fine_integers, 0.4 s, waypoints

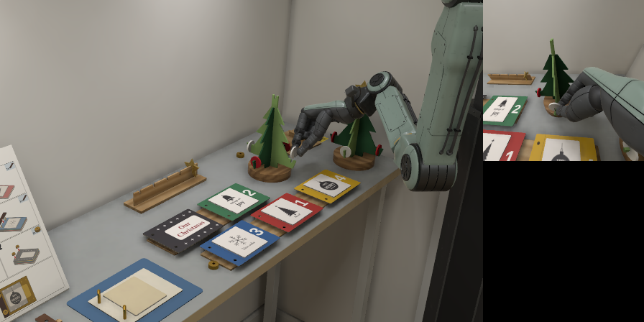R 157 -436 88, 58 18 -79, 29 -96 0, 0, tips 19 47 149, 22 65 151, 8 53 78, -13 50 69. Camera 979 1017 862, -37 -82 -44, -92 39 5
15660,-43625,8842,-28578,-4164,-9696,0,1941,4664,14913,2190,6492,15104,841,5301,7765,-1325,5043,6943

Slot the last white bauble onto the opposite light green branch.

15883,-43601,7399,-28559,-4168,-9717,0,2038,5474,14684,2296,5691,14864,839,5303,7756,-1323,5046,6935
